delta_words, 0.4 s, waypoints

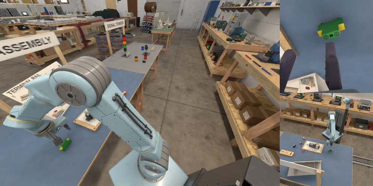R -409 485 195, 1 100 1, -32 1 -95, 48. Base. Camera 1465, 0 67 74, 100 0 0

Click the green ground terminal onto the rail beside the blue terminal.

R left 6 down 36 near 25 tipnear 1 ccw 7 B500500500
